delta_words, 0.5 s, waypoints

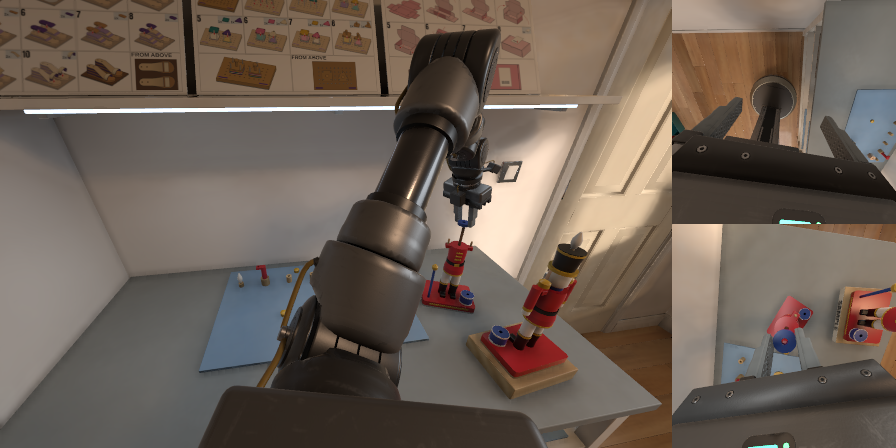R 371 333 657, 26 95 16, 53 0 -85, 31. L -403 133 -33, 0 100 0, 9 0 100, 110. Base. Head -85 28. Camera 637, 0 47 88, 100 0 0

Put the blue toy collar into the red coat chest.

R right 5 down 15 away 4 tipaway 0 close 30 L right 0 B500500500
